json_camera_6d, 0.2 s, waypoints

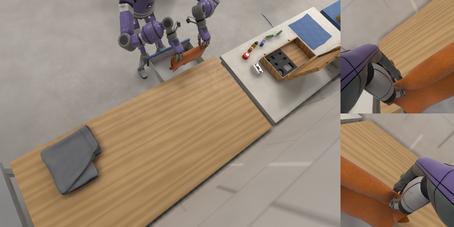R 54 -382 1084, -2 45 89, 56 74 -36, 8, tips 17 36 125, 21 59 126, 4 58 126, -13 52 122. L 223 -483 1139, -2 45 89, -56 -74 36, 9, tips 16 -33 124, 21 -57 126, 4 -56 126, -13 -52 122. Base. Camera 1868, 12 -31 -94
{"right": {"position": [0.054, -0.382, 1.084], "rotation": [0.827, -0.495, 0.267, 0.562, 0.744, -0.362], "gripper": 0.008, "thumb": [0.017, 0.036, 0.125], "index": [0.021, 0.059, 0.126], "middle": [0.004, 0.058, 0.126], "ring": [-0.013, 0.052, 0.122]}, "left": {"position": [0.223, -0.483, 1.139], "rotation": [-0.826, 0.495, -0.269, -0.563, -0.745, 0.358], "gripper": 0.009, "thumb": [0.016, -0.033, 0.124], "index": [0.021, -0.057, 0.126], "middle": [0.004, -0.056, 0.126], "ring": [-0.013, -0.052, 0.122]}, "base": [0.000, 0.000, 0.000]}

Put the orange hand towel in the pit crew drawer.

{"right": {"position": [0.054, -0.381, 1.084], "rotation": [0.827, -0.495, 0.267, 0.562, 0.745, -0.360], "gripper": 0.000, "thumb": [0.018, 0.062, 0.113], "index": [0.020, 0.041, 0.119], "middle": [0.004, 0.049, 0.122], "ring": [-0.012, 0.051, 0.121]}, "left": {"position": [0.224, -0.482, 1.140], "rotation": [-0.826, 0.496, -0.270, -0.564, -0.745, 0.357], "gripper": 0.000, "thumb": [0.018, -0.058, 0.114], "index": [0.020, -0.041, 0.119], "middle": [0.004, -0.048, 0.121], "ring": [-0.013, -0.049, 0.121]}, "base": [0.002, 0.001, 0.000]}
